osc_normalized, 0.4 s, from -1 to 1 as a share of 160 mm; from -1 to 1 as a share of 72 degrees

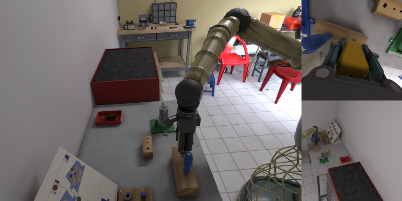R 722 218 164, 0 0 -100, 27 -96 0, 42. Camera 729 699 695, 20 -79 -57, -98 -22 -4

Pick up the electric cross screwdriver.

[0.014, -0.041, 0.511, 0.002, -0.001, -0.001, 0.43]
